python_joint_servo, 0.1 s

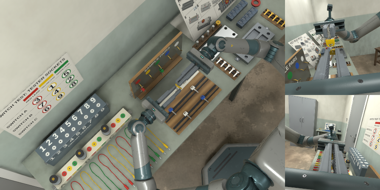R joints 47 30 -41 109 -67 45 135, 568 53 355, 0 100 0, 100 0 0, 6. L joints 39 41 -34 106 126 -57 -59, 567 72 298, -1 -100 -6, -100 1 0, 16. Torso joints 748. Base. Camera 185 508 1813, 30 -19 -94, -71 -70 -8
right.servo_j([0.827, 0.520, -0.719, 1.905, -1.166, 0.793, 2.364])
right.gripper.move(0.006)
left.servo_j([0.686, 0.719, -0.592, 1.848, 2.200, -0.986, -1.031])
left.gripper.move(0.016)
torso.move(0.748)
base.move(0.000, 0.000, 0.000)

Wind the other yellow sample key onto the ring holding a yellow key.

right.gripper.move(0.000)
left.servo_j([0.954, 0.796, -0.771, 1.907, 1.988, -1.091, -0.725])
base.move(0.000, 0.000, 0.001)
